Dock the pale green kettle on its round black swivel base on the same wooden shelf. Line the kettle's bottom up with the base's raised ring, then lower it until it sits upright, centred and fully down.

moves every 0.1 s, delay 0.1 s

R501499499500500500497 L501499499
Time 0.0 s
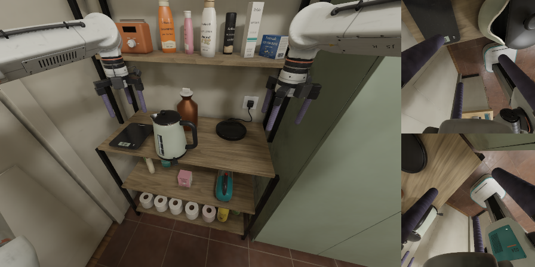C538 R563569357500600500598500481116e596504264 L426573382500600500598500481116e383524294

R496501499502500500500
R488503499505500499490
R475506499508500498500
R462509501512500497494
R456511502515500496500e483490495
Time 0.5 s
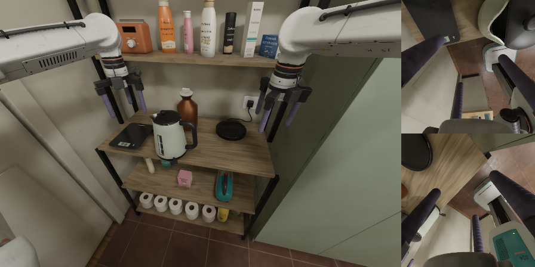C538 R554572358502600509598500481101e594502262 L426573382500600500598500481116e382524295

R455512502515500497493e480490495
R456512502515500497500e474489496
R455512503516500497494e467489496
R455512503516500497500e461489496
R455512503515500497493e463493501
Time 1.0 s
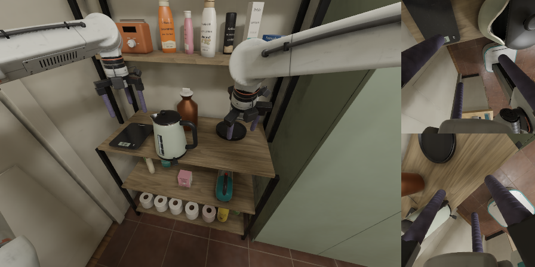C538 R529579360510593537598498480087e580495258 L427573382500600500598500481116e383524295

R456513504515500497500e470499509
R457514505516500497493e473503515
R457514507516500497500e471506519
R456515508515500497495e467510522
R460516510515500497500e462511520
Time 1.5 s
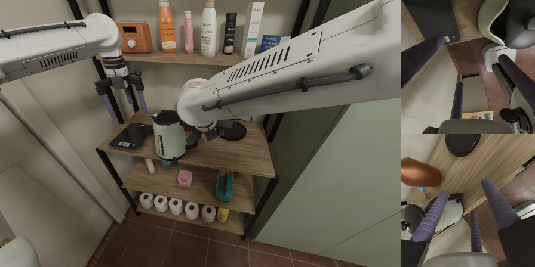C538 R505587363516578561598497478069e562495263 L427573382500600500598500481116e383524295

R466517513514500498500e462513519
R477515512511499498500e473514519
R490510510508499499500e486512516
R498505507505500500500e495507511
R501501502502500500497
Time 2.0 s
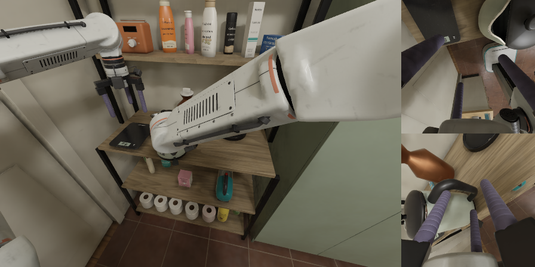C538 R491595369519564575597497478068e547500272 L427573382500600500598500481116e384524295

R501498500501500500497
R500498499
hold
hold
hold
hold
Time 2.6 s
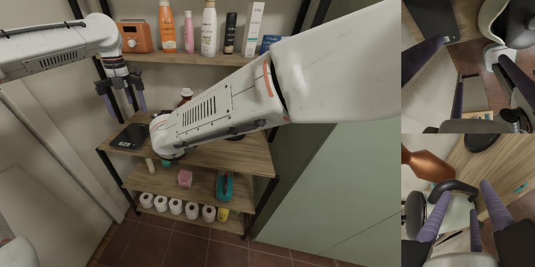C538 R491596370519563576597498478065e546501273 L427573382500600500598500481116e383524295

hold
R502498498
hold
R502498498
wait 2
R501500500
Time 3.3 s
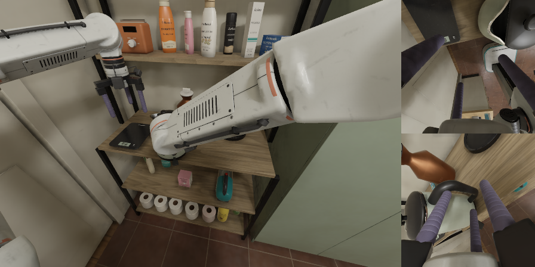C538 R492595370519563576597498478065e546501272 L427573382500600500598500481116e383524295

R502504504e506508513
R504508509e512513522
R506513516e507515523
R506517520e501516521
R506518521
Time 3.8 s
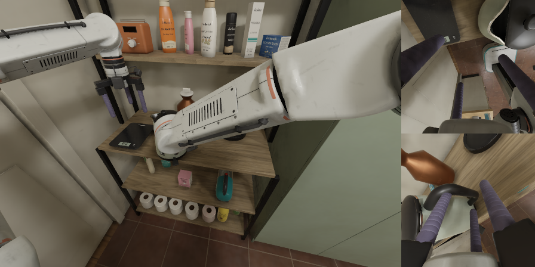C538 R493599374519563575597497478065e549505279 L427573382500600500598500481116e383524295

R506517520 L500498498
R505512515
R504507508
R502502503
hold
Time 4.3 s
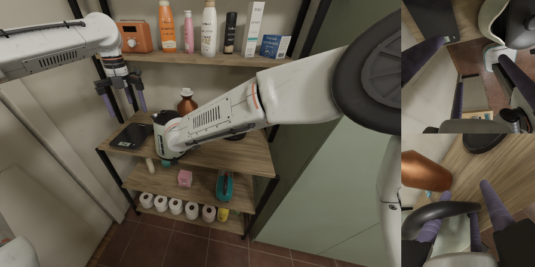C538 R495607384519563575597497478065e548511286 L427572382500600500598500481116e383524294

hold
R501499499500500500460
R501499499500500500460
R501499499500500500460
R501498498500500500460
R501498498500500501490
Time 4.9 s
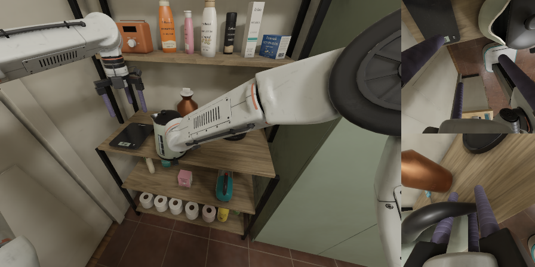C538 R496608384519563575597497478037e548512287 L427572382500600500598500481116e383524294

R500498499501500501490
R500496499501500501490
R500488499
R500478499e511495497
R500471499501500504500e515494496
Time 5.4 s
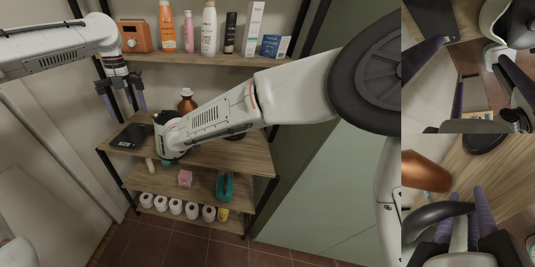C538 R496605384521563575597494478035e549510285 L427573381500600500598500481116e383524294

R500470498e513494495
R500480498e508496497
hold
hold
hold
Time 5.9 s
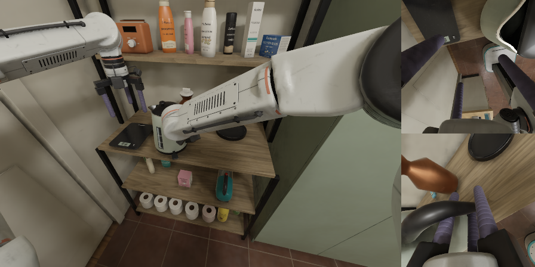C538 R496597384520563575597495478035e551508284 L427572381500600500598500481116e383524294

R508496497501501504500
R519495496501503505500
R535494500501505504500e518497498
R548494504501508504500e523498499
R553494509501509504500e524501501
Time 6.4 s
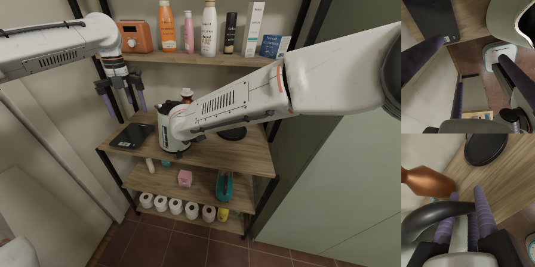C538 R504597384523563574596496474035e555507282 L427573381500600500598500481116e383524294

R552495512501509503500e522503503
R551496515501509503500e520505505
R550496516501508503500e520507506
R550496517501508503500e520509508
R550496518501509503500e519511509
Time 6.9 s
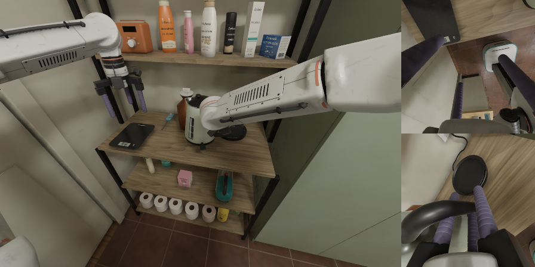C538 R533596392535563569590496458035e567507282 L427573381500600500598500481116e383524294

R549497519502509503500e517512511
R548499519502508503500e516513511
R544499518502507503500e514514512
R540500516502507503500e513515512
R533501513503506502500e509513511
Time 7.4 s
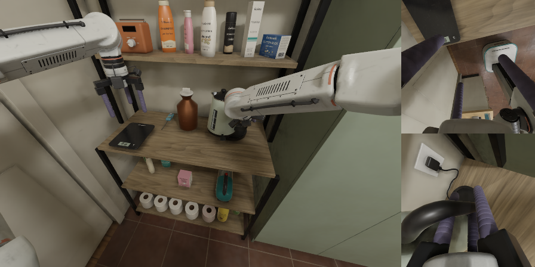C538 R562597405547564560581495442035e576515288 L427572381500600500598500481116e383524294

R524502509503504502500e507511510
R515501505e505508507
R508500502502501503500e504506505
R503498499e503504504
Re502503503
